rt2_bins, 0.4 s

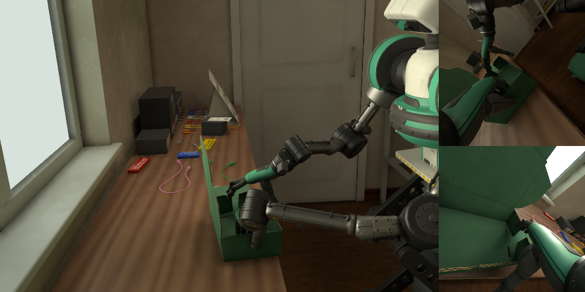R 495 -103 813, 13 -3 -99, 93 -34 13, 96, tips 16 -30 113, 22 123 113, 3 125 113, -12 124 111, -29 119 90. L 513 119 805, 15 -20 -97, 15 97 -17, 12, tips 17 -55 122, 20 -84 125, 4 -79 123, -13 -77 121, -27 -82 110. Base. Camera 571 1081 1371, 1 -96 -30, -100 0 -5

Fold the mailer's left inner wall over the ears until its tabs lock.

0 129 140 122 129 129 90 0 128 128 128 127 128 128 128 127 128 128 128 128 128 128 128 128 128 128 128 128 128 254 128 128 128 128 128 128 128 128 128 128 126 128 128 128 128 128 128 128
